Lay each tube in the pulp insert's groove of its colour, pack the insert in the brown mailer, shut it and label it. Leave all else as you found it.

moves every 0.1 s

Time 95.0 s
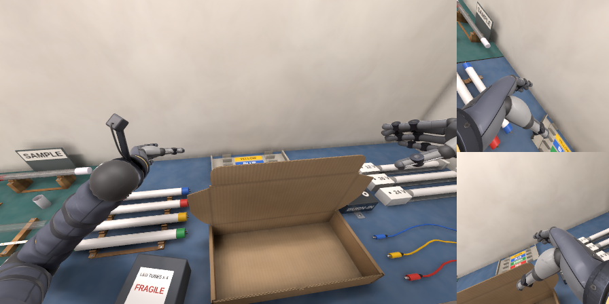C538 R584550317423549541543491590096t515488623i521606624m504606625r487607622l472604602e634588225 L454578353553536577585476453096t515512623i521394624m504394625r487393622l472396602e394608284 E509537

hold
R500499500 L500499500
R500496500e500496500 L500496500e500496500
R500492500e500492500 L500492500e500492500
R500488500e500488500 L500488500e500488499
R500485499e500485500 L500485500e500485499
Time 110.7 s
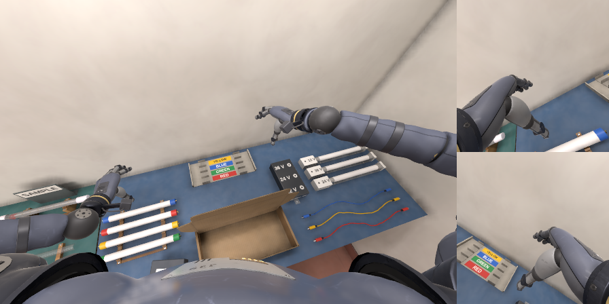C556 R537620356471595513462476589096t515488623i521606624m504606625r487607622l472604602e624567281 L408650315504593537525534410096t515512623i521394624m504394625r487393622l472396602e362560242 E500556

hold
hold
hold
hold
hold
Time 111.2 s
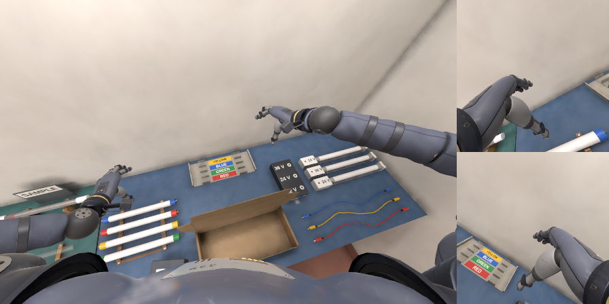C556 R537620356471595513462476589096t515488623i521606624m504606625r487607622l472604602e624567281 L408650315504593537525534410096t515512623i521394624m504394625r487393622l472396602e362560242 E500556

Li501500500r500513502l500503502
Li502500500m501500500r501546492l502524507
Li502500500m502500500r502561468l506556494
Lr502549450l507561465
Lr502521458l504537454
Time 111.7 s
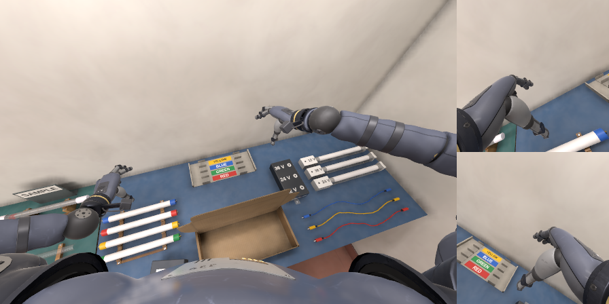C556 R537620356471595513461476589096t515488623i521606624m504606625r487607622l472604602e624567281 L408650315504593537525534410096t515512623i523394624m506394625r490459582l478460584e362560242 E500556

Ll501509465
Ll500500488
Lt500499500i501503501m500502500r500500494l501499495
L500505494499500500500t500496501i500505501
L500511487497500499500t500499500i500503501m500501500
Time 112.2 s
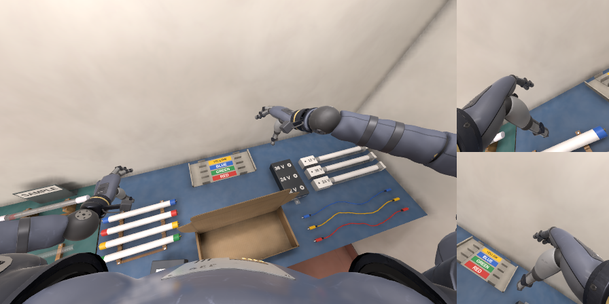C556 R537620356471595513461476589096t515488623i521606624m504606625r487607622l472604602e624567281 L408651314504593536525534409096t515511623i524397625m506395625r490460567l479461560e362560242 E500556

L500516481496500499500t500494501i500505500m500505500
L500518479495500499500t500493501i500505500m500507500
L500518478495500499500t500492501m500510500
L500518478495500498500t500495500i500504500m500506500
L500519479495500498500t500496500i500505500m500505500
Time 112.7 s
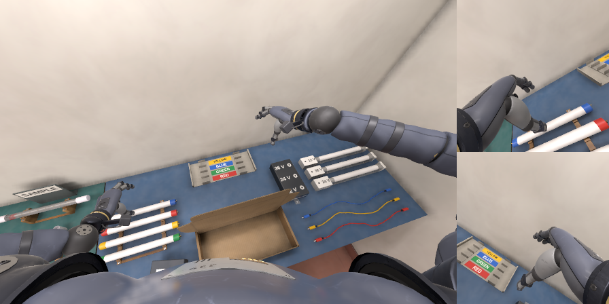C556 R537620356471595513461476589096t515488623i521606624m504606625r487607622l472604602e624567281 L408661302507596527526525407081t515501625i523405625m506405625r490460566l479461560e362561242 E500556

L499519479495500499500t500495500i500506500m500506500
L499518479496500499500t500495500
L500518478496500499500t500494500i500506500m500506500
L500518478495500499500t500492500i500505500m501502500
L500518479495500498500t500488500i500506500m500506499r500499499l500500499
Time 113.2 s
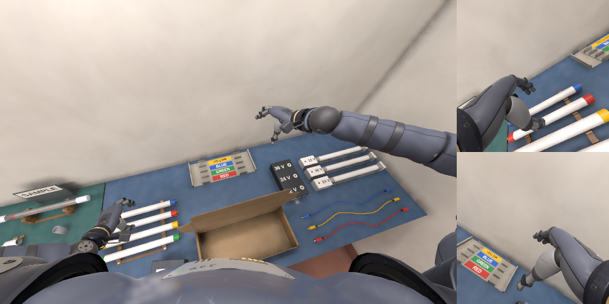C556 R537620356471595513461476589096t515488623i521606624m504606625r487607622l472604602e624567281 L408671290509598519526516405064t515492625i523414625m506412625r490460566l479461560e363565242 E500556

L499519479495500499500t500497500m500505500r500499500l500500499
L500519479495500499500t500496500i500506500m500512500l500501500
L500521480495500499500t500491500i500512500m500512501r500500501l500500501
L500523481496500499500t500492500i500504500m500502500r500500499l501500500
L499525486497500499500t500501500i500501500m500499500r500501500
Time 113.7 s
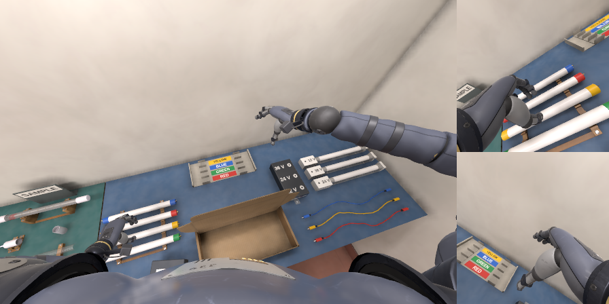C556 R537620356471595513461476589096t515488623i521606624m504606625r487607622l472604602e624567281 L408682279511599511527508404042t515481625i523424626m506424625r490460566l479461559e364570242 E500556

L499525494t500497500i500504500m500503500
L500518498t501487497i500509499m500509498r500500499l500500499
Lt500499500i500501500m500501500r500499500l499500500
Lt500495499i500503499m500503499
Lt499504501i500499500m500499501r500500501l500500501
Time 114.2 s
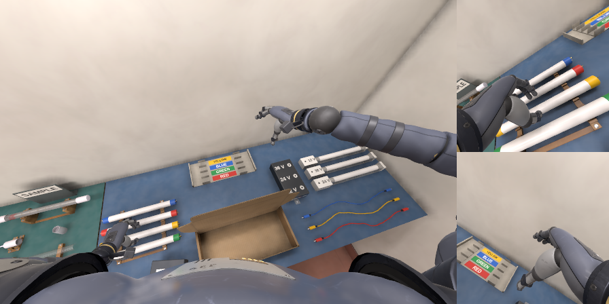C556 R537620356471595513461476589096t515488623i521606624m504606625r487607622l472604602e624567281 L408688278512599510527507404033t515476624i523428625m506428625r490459566l478461559e366576243 E500556

L500500500
L500506501
L500513501e504511506
L500517500
L499516501t500498500m500502500
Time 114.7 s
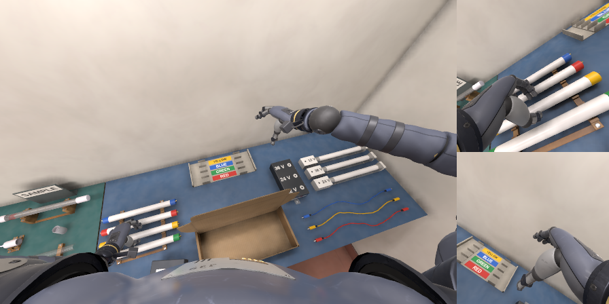C556 R537620356471595513461476589096t515488623i521606624m504606625r487607622l472604602e624567281 L408694278512599510527507404035t515478624i523428625m506428625r490460566l478461560e367579245 E500556

L500515500t500495500i500509500m500505500
L500513499t500495500m500505500
L500509499t500495500i500504500m500505500
Lt500499500m500505500
Lt500496499i500502499m500501499r500500499
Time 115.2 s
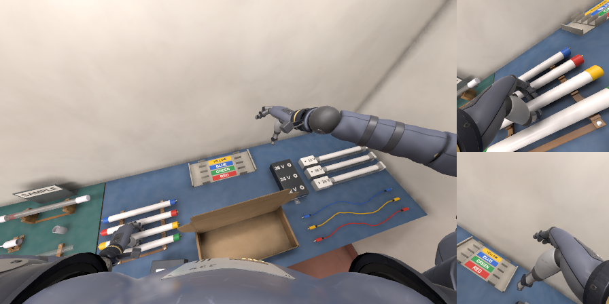C556 R537620356471595513461476589096t515488623i521606624m504606625r487607622l472604602e624567281 L408698278512599511527507404025t515474625i524434625m506434625r490460566l478461560e369584246 E500556

Lt501491498i499506499m500502499r500500497l501500498
Lt501487497i499507499m500504498
Lt501488497r500500497l501500497
Lt501488497i499508498m500506498r500500497l501500497
Lt501488497r500500497
